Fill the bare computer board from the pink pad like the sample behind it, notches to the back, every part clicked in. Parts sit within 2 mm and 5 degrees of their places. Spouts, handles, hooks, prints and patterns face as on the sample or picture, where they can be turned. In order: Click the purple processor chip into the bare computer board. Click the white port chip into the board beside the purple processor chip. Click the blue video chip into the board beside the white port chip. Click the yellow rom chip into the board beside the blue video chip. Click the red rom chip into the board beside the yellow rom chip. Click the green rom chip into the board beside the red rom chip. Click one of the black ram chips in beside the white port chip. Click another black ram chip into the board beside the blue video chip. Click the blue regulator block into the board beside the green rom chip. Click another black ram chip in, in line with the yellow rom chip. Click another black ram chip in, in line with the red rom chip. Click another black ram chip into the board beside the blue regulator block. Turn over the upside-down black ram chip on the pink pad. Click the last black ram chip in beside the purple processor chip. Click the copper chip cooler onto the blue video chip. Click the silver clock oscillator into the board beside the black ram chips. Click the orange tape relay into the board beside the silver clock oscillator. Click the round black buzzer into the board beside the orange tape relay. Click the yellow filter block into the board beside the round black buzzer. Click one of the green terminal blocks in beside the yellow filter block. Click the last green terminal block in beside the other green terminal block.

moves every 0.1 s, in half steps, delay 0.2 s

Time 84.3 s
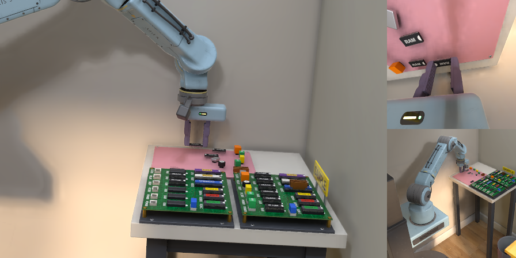C514 R505591606499600501400499500030e444498572

R484474389
R483484378
R484488379
R483492378
R483496378
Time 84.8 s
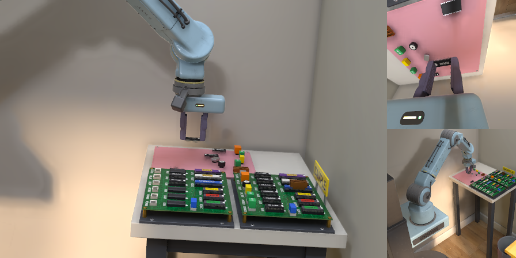C514 R502584580499600501400499500030e441484553

R483500378e489476435
R483502380
R483506385
R486510393
R490518412
